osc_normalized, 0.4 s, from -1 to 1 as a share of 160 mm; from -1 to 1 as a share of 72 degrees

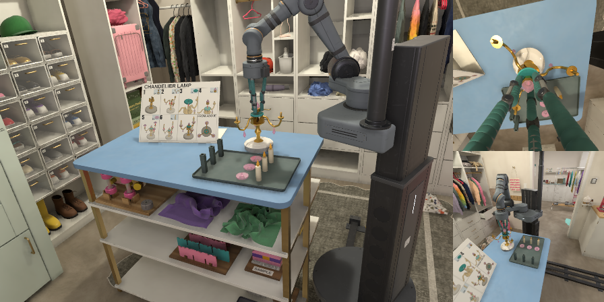R 457 162 182, 1 0 -100, -57 -82 -1, 26. Base. Camera -483 1107 599, 71 -57 -41, -65 -75 -9

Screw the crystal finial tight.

[-0.002, -0.005, 0.000, 0.005, -0.006, -0.627, 1.00, 0.000, 0.000, 0.000]
